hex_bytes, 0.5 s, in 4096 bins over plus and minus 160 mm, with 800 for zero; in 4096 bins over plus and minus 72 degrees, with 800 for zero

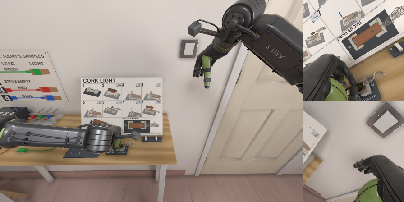R 194 167 441, 0 100 0, -2 0 100, 96, tips 15 -12 123, 21 106 124, 4 106 125, -13 107 122, -28 104 102. L -148 448 356, -1 99 11, 13 11 -99, 0, tips 17 -37 106, 19 -52 107, 6 -43 69, -10 -41 60, -22 -40 55. Base. Camera 1276, 0 52 86, 100 0 0

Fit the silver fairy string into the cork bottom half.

8008008008008008000008008008008008008008008008008008008008008008008017FE8307F17FE803FF0800800800800800800800800800800800800800800800800800800
